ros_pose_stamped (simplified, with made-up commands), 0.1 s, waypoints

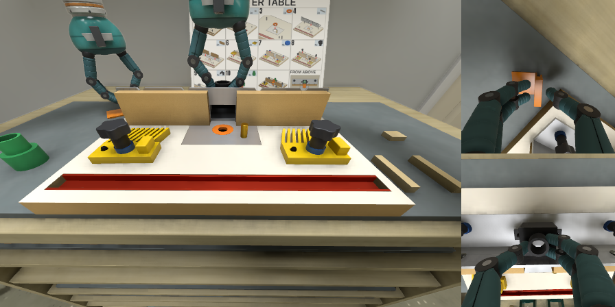R 511 15 99, 0 -1 -100, 3 -100 1, 21, tips 0 -21 144, 12 19 146, -12 16 146. L 589 272 57, 0 -1 -100, 55 -83 1, 24, tips 0 21 145, 12 -20 147, -12 -20 147. Base. Head 0 38. Camera 189 0 179, 79 0 -62, 0 -100 0
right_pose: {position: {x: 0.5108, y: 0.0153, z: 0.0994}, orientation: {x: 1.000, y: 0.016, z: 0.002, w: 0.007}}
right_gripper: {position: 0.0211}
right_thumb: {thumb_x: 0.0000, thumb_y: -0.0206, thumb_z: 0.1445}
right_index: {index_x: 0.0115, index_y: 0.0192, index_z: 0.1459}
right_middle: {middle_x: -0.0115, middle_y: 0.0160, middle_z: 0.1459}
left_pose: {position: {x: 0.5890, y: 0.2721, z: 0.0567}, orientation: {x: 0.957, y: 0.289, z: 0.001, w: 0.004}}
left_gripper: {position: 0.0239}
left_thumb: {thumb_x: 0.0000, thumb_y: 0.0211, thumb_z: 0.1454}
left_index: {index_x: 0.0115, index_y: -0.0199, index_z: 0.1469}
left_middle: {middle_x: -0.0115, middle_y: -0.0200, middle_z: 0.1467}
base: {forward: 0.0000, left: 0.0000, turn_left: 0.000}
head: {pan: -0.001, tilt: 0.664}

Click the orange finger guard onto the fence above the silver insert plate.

right_pose: {position: {x: 0.5109, y: 0.0146, z: 0.1011}, orientation: {x: 1.000, y: 0.016, z: 0.002, w: 0.007}}
right_gripper: {position: 0.0075}
right_thumb: {thumb_x: 0.0000, thumb_y: 0.0078, thumb_z: 0.1305}
right_index: {index_x: 0.0115, index_y: -0.0038, index_z: 0.1367}
right_middle: {middle_x: -0.0115, middle_y: -0.0060, middle_z: 0.1365}
left_pose: {position: {x: 0.5885, y: 0.2719, z: 0.0561}, orientation: {x: 0.958, y: 0.285, z: 0.002, w: 0.002}}
left_gripper: {position: 0.0243}
left_thumb: {thumb_x: 0.0000, thumb_y: 0.0217, thumb_z: 0.1449}
left_index: {index_x: 0.0115, index_y: -0.0203, index_z: 0.1473}
left_middle: {middle_x: -0.0115, middle_y: -0.0204, middle_z: 0.1459}
base: {forward: 0.0005, left: 0.0000, turn_left: 0.000}
head: {pan: -0.004, tilt: 0.656}
